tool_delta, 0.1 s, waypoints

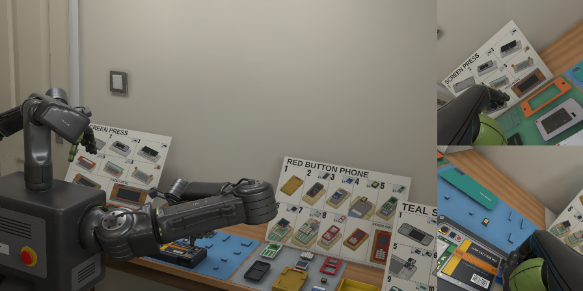R -44 673 1419, 0 100 0, 48 0 88, 0, tips 30 55 85, 17 55 126, 6 45 81, -11 40 77, -24 41 76. L -431 480 1651, 0 100 0, -41 0 -91, 96, tips 15 12 123, 21 -106 124, 4 -106 125, -13 -107 122, -28 -104 102. Base. Camera 726, 1 25 97, 100 -6 0

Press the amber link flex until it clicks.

R500500500t492490496i500495499m500498493r500499490l502498485 L500500500500500500500 B501500500
